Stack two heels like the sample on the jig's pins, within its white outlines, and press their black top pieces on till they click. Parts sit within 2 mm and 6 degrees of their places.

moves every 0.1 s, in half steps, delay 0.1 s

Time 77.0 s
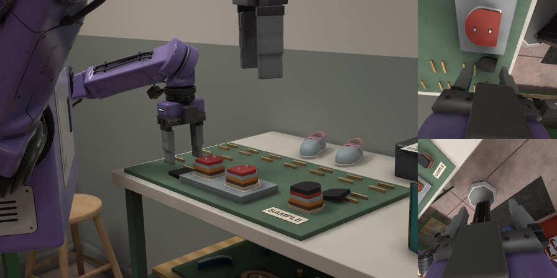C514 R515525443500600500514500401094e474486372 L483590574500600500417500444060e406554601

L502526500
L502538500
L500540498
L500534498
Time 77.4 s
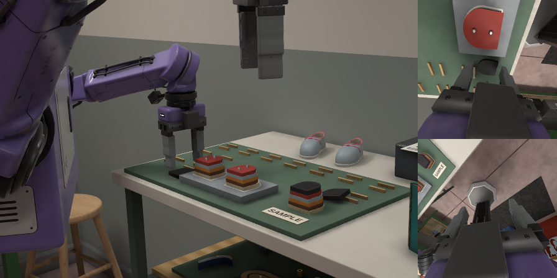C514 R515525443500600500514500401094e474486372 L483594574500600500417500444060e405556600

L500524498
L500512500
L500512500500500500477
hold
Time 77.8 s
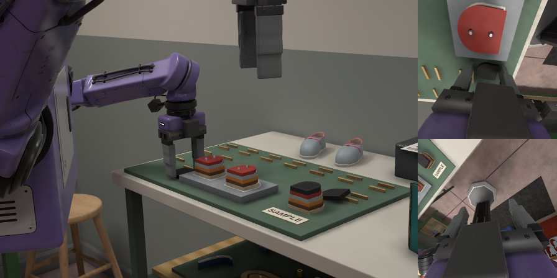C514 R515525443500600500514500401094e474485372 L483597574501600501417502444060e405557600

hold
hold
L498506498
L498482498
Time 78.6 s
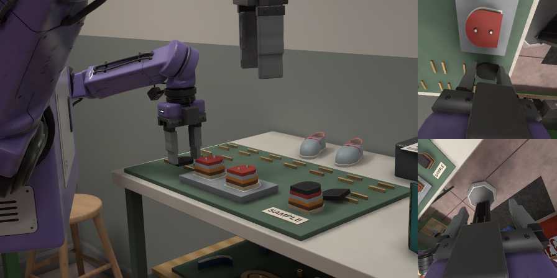C514 R515525443500600500514500401094e474486372 L484586574501600500417501444047e407551602

L543468461500494502500
L564494444498490500500
L573500437498490498500
L563500445498490498500
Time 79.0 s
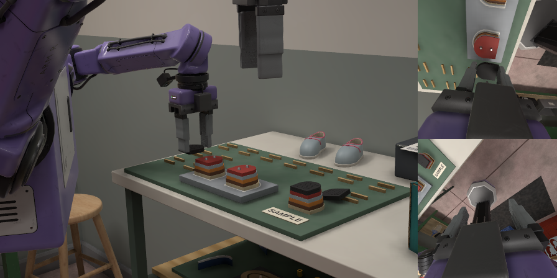C514 R515525443500600500514500401094e474485372 L492582567499600500419500441047e416539605

L543500459500494498500
L522500479
hold
hold
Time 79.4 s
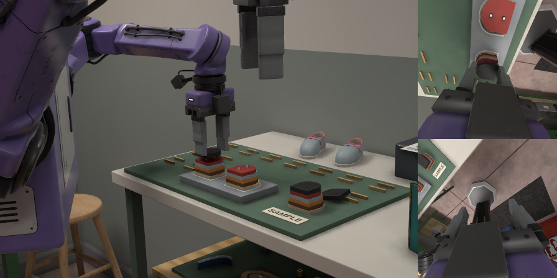C514 R516525443500600500514500401094e474485372 L499582560500600500422500438047e428523603

hold
hold
L502498498504500499500
L500498498506500499500
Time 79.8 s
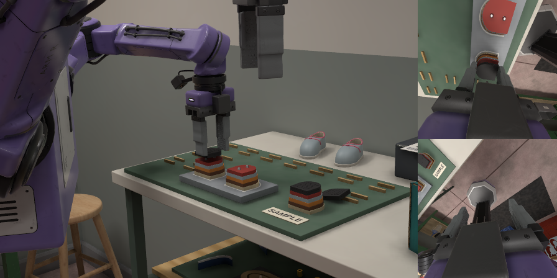C514 R516525443500600500514500401094e474486372 L499582560500600501422500438047e428523603

L500504498
L500510498
L500512498
L500512500
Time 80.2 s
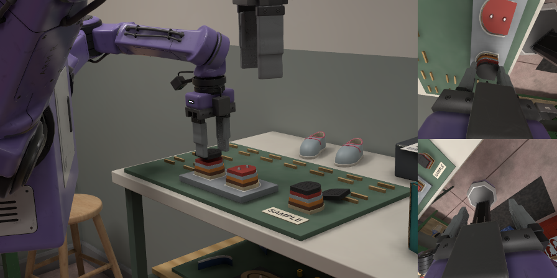C514 R515525443500600500514500401094e474486372 L499583560500600503422502438047e428523603

hold
hold
hold
L500508500
L500514500
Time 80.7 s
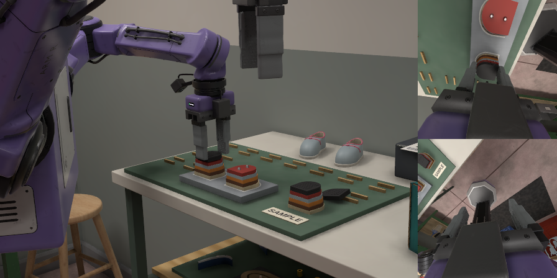C514 R515525443500600500514500401094e474485372 L499584560501600503422502438047e428523603

L500520500
L500524500
L500526500
hold
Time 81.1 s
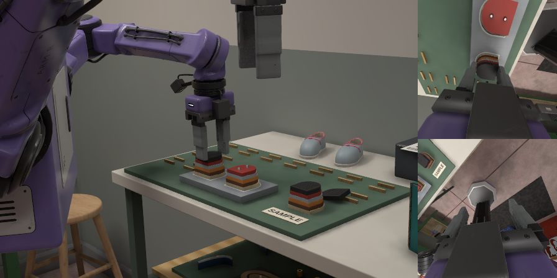C514 R515525443500600500514500401094e474485372 L499584560501600504422503438047e429523603

hold
hold
hold
L500514500
L500506500
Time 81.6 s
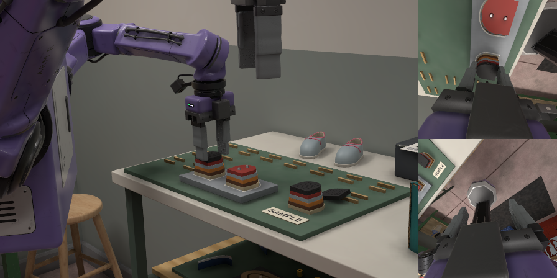C514 R515525443500600500514500401094e474486372 L499585560501600504421503438047e429523603

L500500498
L500498498
L500496498
hold
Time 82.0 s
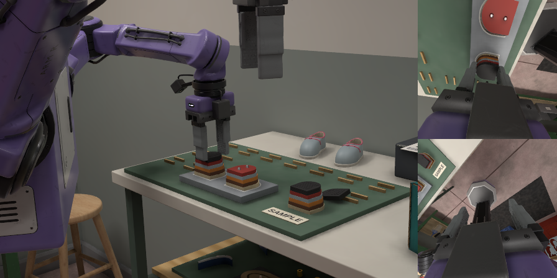C514 R516525443500600500514500401094e474486372 L499585560501600503422503438047e428523603

hold
L500498498
L500498498500498500511
hold
L500500500
hold
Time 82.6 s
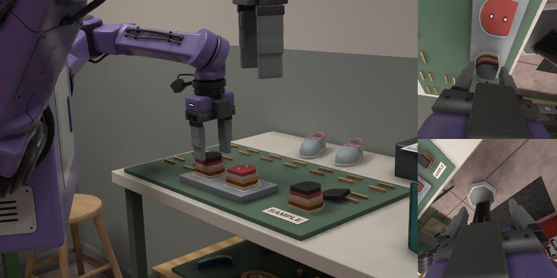C514 R515525443500600500514500401094e474485372 L499584560501600503422503437058e428523603

hold
L500496500
L500490498
L502482498
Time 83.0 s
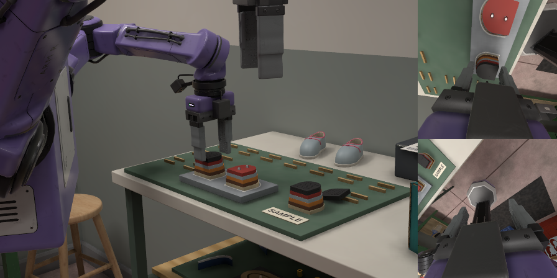C514 R515525443500600500514500401094e474485372 L499584560501600503422502437058e428523603

L505480497500494500500
L522484489498482498500
L538492478497466496500
L564496465495446495500
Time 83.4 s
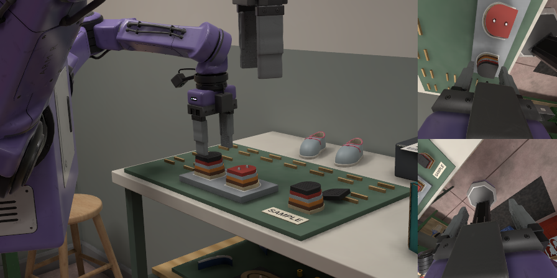C514 R515525443500600500514500401094e474485372 L502581558501600502428502430058e432518602

L585498455494426491497
L607498442492408489500
L622500435489394488500
L629500430486388489500e606446420
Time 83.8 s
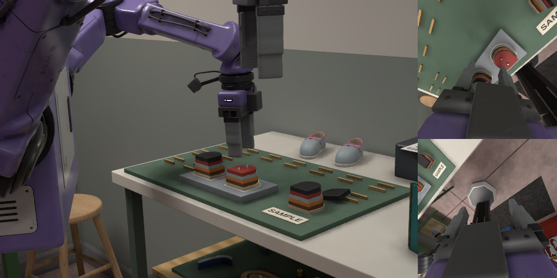C514 R515525443500600500514500401094e474485372 L520581549505600500473502404055e448505592

L631500429484386489500e602464417
L627504430482390489500
L621512433480394492500
L607526442482408491500
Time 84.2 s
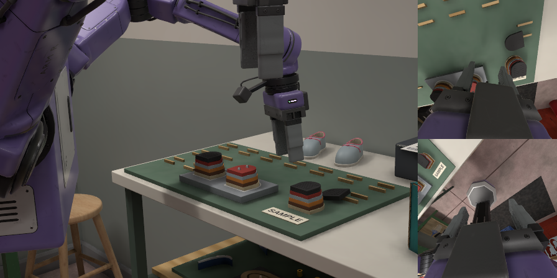C514 R516525443500600500514500401094e474485372 L542582536512599496541492409055e466500576

L586536452484424493500e564516434
L561538468489448496500
L539532480491466498500
L521518492495482497500
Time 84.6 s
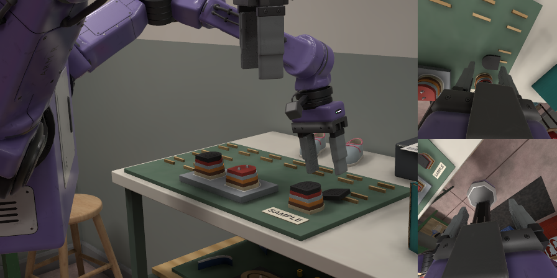C514 R516525443500600500514500401094e474486372 L555588529515599494571485432055e476503566

hold
hold
L498500500
hold
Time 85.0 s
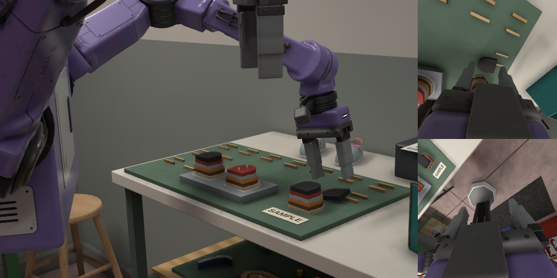C514 R515525443500600500514500401094e474486372 L556589529517598494573483434055e477503565

L500502500
L500512498498500500500
L499524496496500501500
L501534494
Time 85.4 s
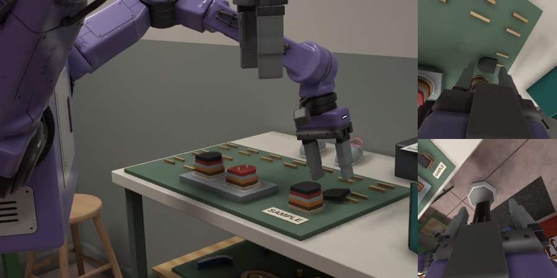C514 R515525443500600500514500401094e474486372 L556590529517598493573483434055e477503565

L503536495496500499500
L504530497
L502522500
L502510500500500500500
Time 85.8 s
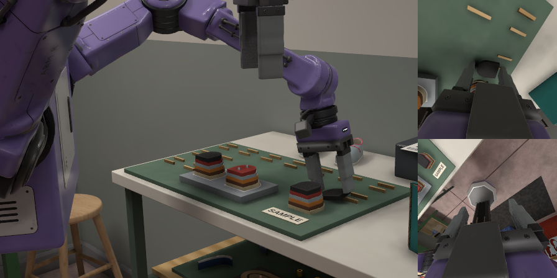C514 R516525443500600500514500401094e474486372 L557596528517598491573481435055e478506565

L500504498500500500481
hold
hold
hold
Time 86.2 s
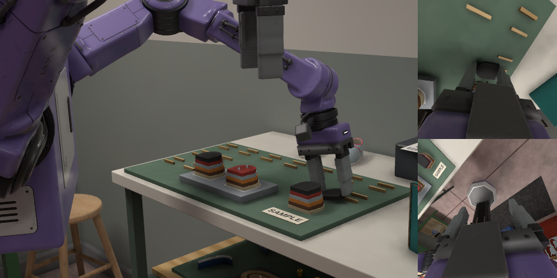C514 R515525443500600500514500401094e474486372 L557597528517598491573481435048e479507565

L500498502
L500484502
L500464500
L498438500502502500500e485478507
L494424499502506502500
L485430505504518501500
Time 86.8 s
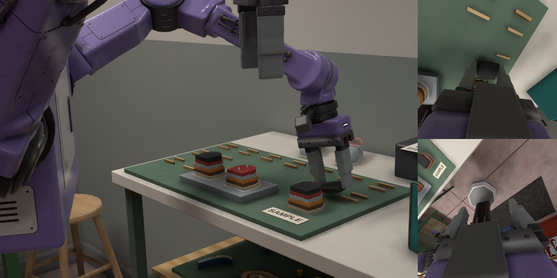C514 R516525443500600500514500401094e474485372 L557590528517598491573481434048e476503566

L471452510506534501500
L452476514511554502500
L438490518515574501500e466500545
L421498524517592503500e460508555
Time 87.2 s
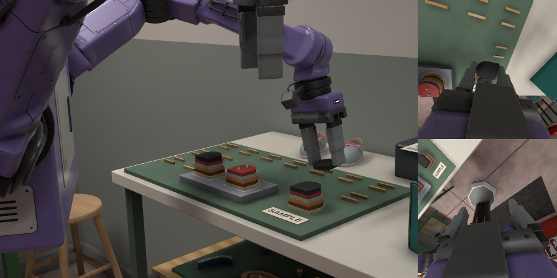C514 R516525443500600500514500401094e474485372 L551582529515599492555485418048e471500571

L412502528519604504500e455516562
L406502529518610507500e451518561
L406502529516612507500e450522559
L408500528514612507500e448524555
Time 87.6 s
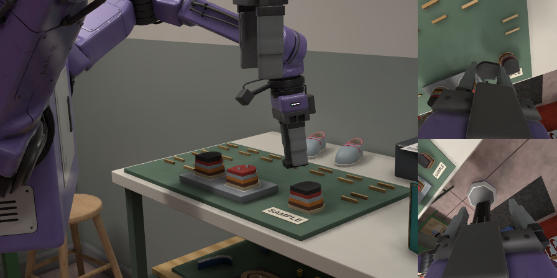C514 R515525443500600500514500401094e474485372 L535582534509599495495496400048e462503583

L409500526512606508500e449526551
L421500524510594508500e457526541
L434502519508576509500
L456502513505554507500
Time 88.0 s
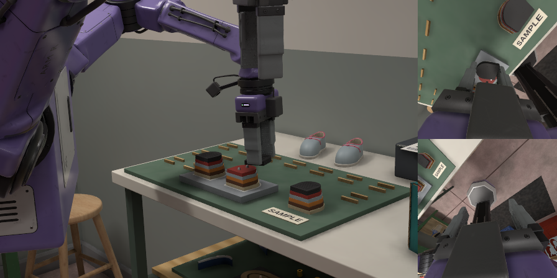C514 R515525443500600500514500401094e474485372 L520581539503600499437501423048e453508591

L471502508503534505500
L487500505501518504500
hold
hold
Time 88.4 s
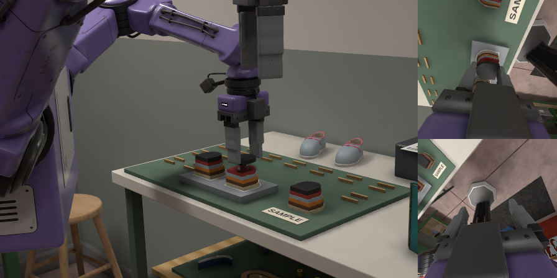C514 R515525443500600500514500401094e474485372 L515582540500600500422500438048e451509592

hold
L498506498502498500500
L498512498502496502500
L498516498
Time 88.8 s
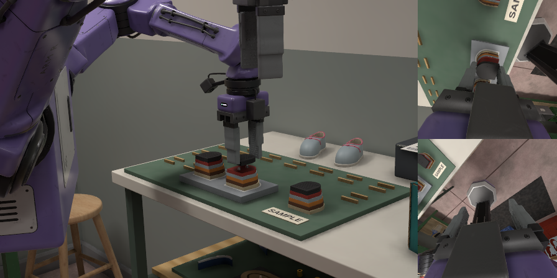C514 R515525443500600500514500401094e474485372 L515583540500600501422500437048e452509592

L500514498
L500512498
L500512500
L500508500
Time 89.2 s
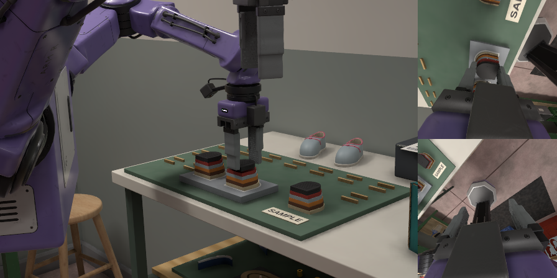C514 R516525443500600500514500401094e474485372 L515585540499600501423500437048e453509592

hold
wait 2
L500510500
L500516500
L500522500
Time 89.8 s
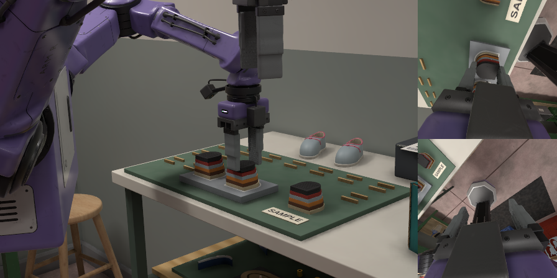C514 R515525443500600500514500401094e474485372 L515585540499600501423500437048e453509592

L500526500
L500526500
hold
hold
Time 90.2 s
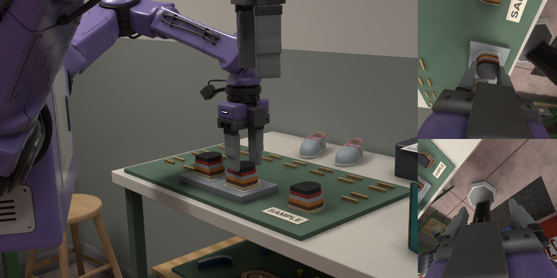C514 R515525443500600500514500401094e474485372 L515585540499600501423500437048e453509592

L498516500
L498508500
L500502500
L500498498e500506502
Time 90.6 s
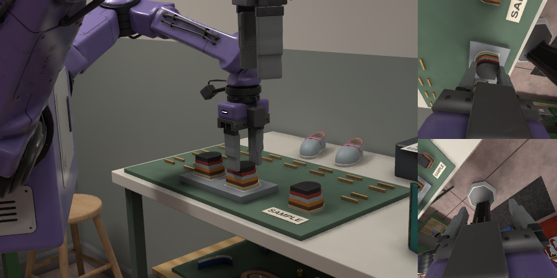C514 R516525443500600500514500401094e474486372 L515585540498600501423499437048e453509592

hold
hold
hold
hold
L500500498502500498511
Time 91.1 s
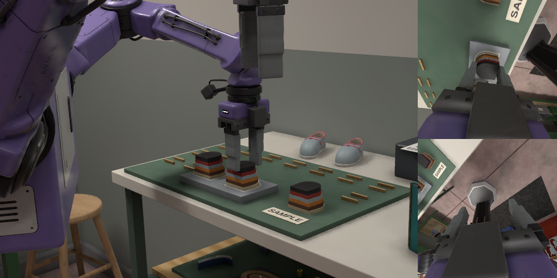C514 R516525443500600500514500401094e474485372 L515585540498600500423499437048e453510592

hold
L500500500
hold
L500498502
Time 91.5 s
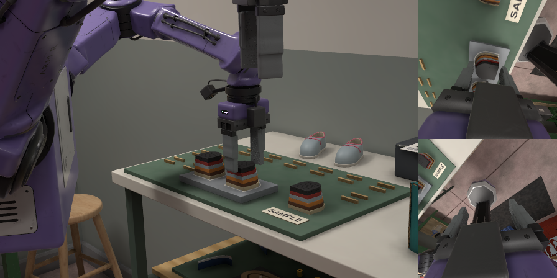C514 R515525443500600500514500401094e474485372 L515585540499600501423500437059e453510592

L500488500
L498474500500500500505
L489444498
L479416498500500500514
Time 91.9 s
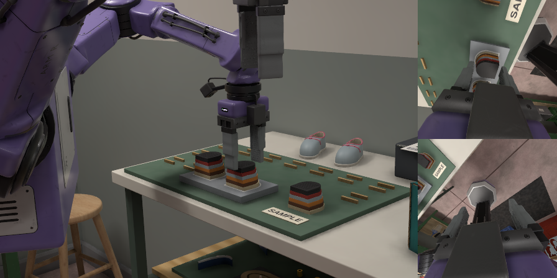C514 R516525443500600500514500401094e474486372 L515582540499600501423500437064e452508592

L462394495
L446390494500500500512e447474508
L438404496
L440424496500500502504
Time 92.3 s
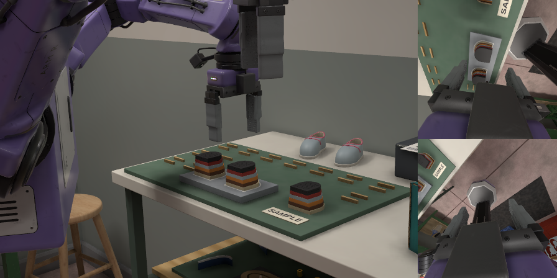C514 R515525443500600500514500401094e474486372 L508564539500600501423501436090e442503593

L456452496
L471472498
hold
L494496499
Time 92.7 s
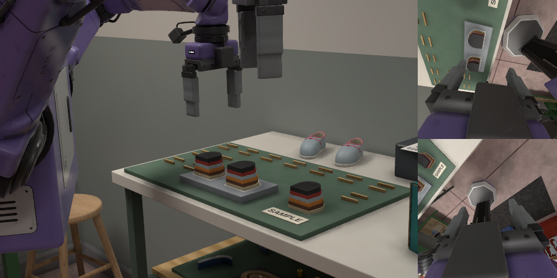C514 R515525443500600500514500401094e474486372 L500556539499600501423500436094e437502594

hold
hold
hold
hold
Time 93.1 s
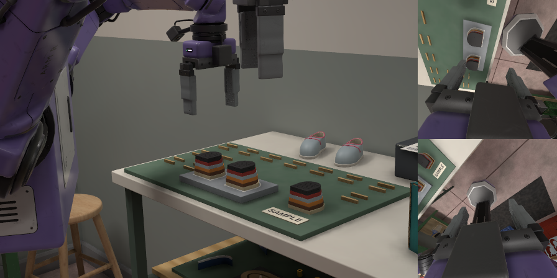C514 R515525443500600500514500401094e474486372 L500555539499600501423500436094e437502594

hold
hold
hold
hold
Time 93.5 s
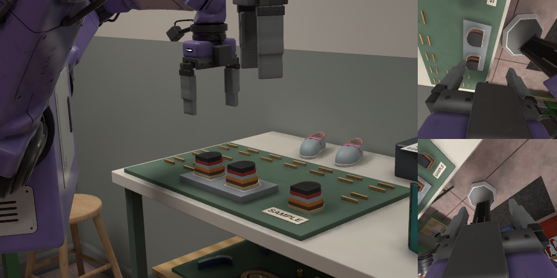C514 R515525443500600500514500401094e474486372 L500555539499600501423500436094e437502594

done
